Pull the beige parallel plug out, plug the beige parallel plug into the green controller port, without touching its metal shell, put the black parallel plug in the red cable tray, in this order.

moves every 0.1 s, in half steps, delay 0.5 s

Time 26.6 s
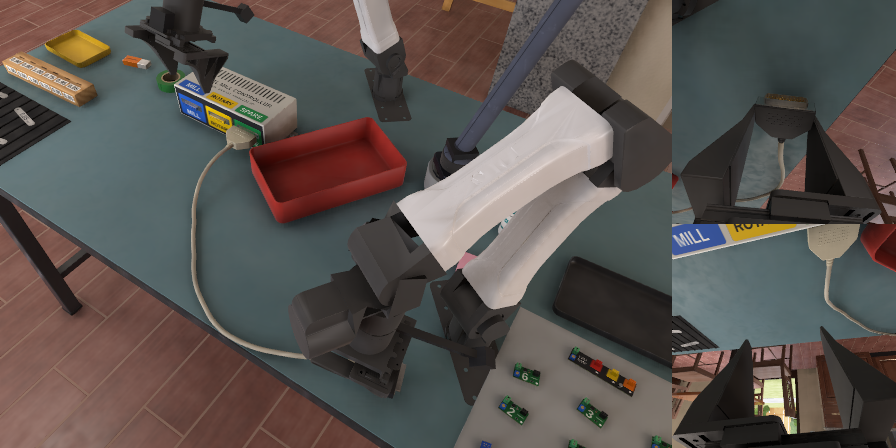C550 R445630434469591472584512447073 L524662321493599508461505408055

L459474599514476515500
L461476602514476513500
L468478605513474511500
L476482605513476509500
L485486605510476508500
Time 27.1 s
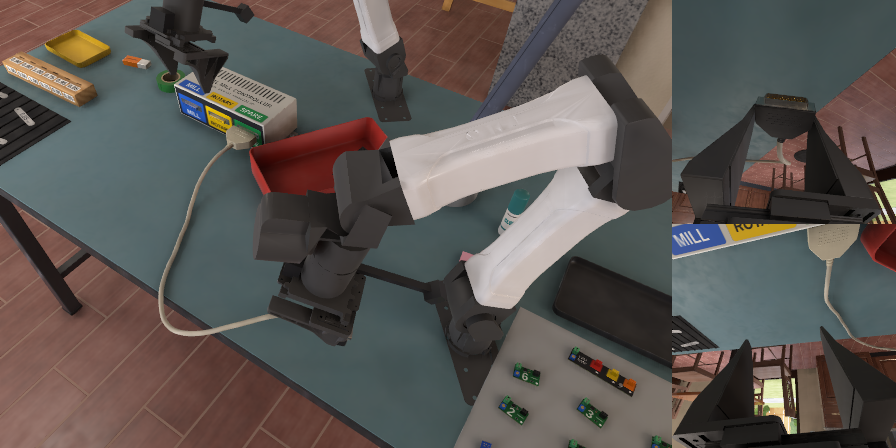C550 R445630434469591472584512447073 L508654336476597506480501402055

L492488607510476506500
L497490606507476502500
L503490604506478499500
L508492605505478497500
L514494608505478497500
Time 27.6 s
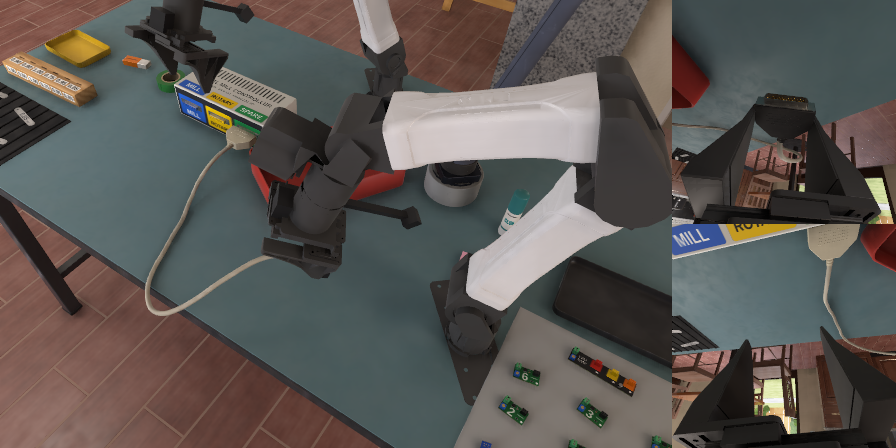C550 R445630434469591472584512447073 L501649359466594510500510401055

L518496607505478495500
L520496604504480493500
L521496602504480493500
L523496601504480493500
L525496601504480493500
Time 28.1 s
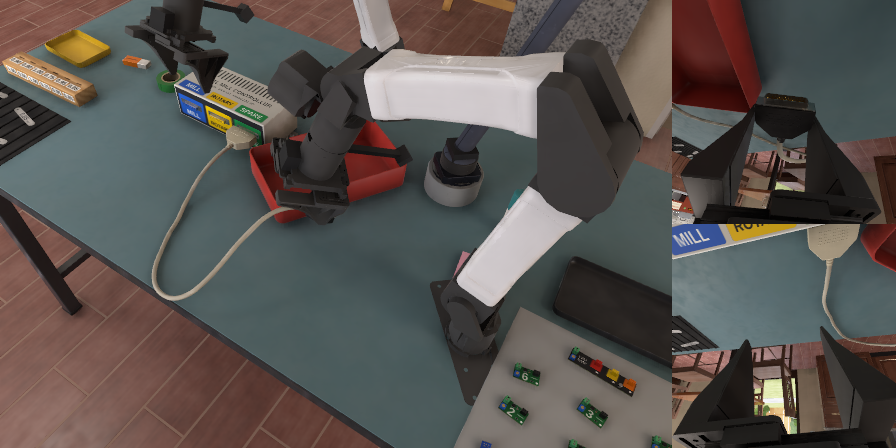C550 R445630434469591472584512447073 L502648383466594508519515403055

L525496599504482491500
L520498582502484493500
L515500560501488496500
L509500535501494498500
hold
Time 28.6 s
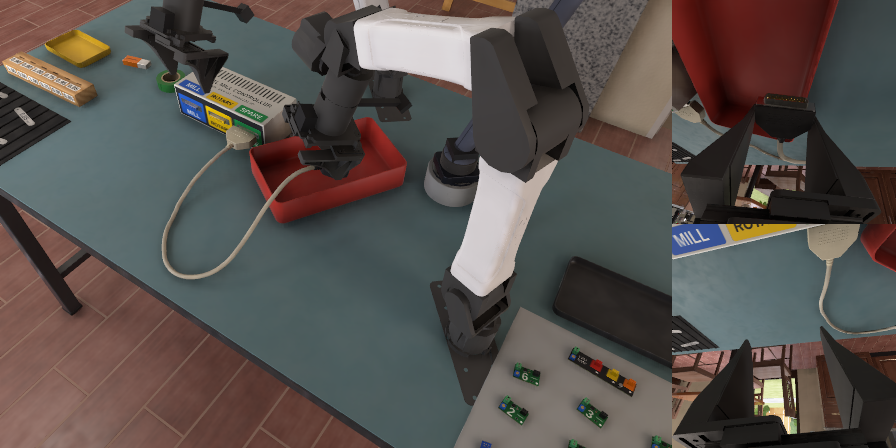C550 R445630434469591472584512447073 L508647407471595505536516408055

hold
hold
L497516503498498500500
L492536502492496500500
L494554501487494499500
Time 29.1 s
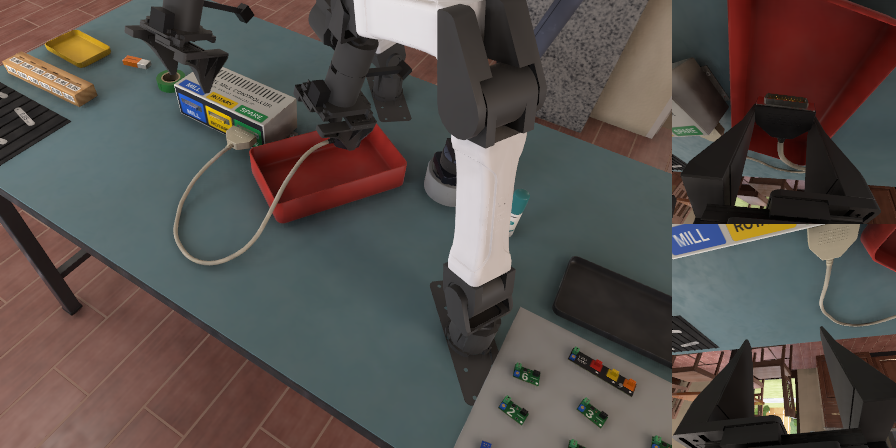C550 R445630434469591472584512447073 L512647423475597503547515413055

L495560497487494497500
L497562497487492497500
L497564497487494497500
L493556498487494497500
L496544499489494499500
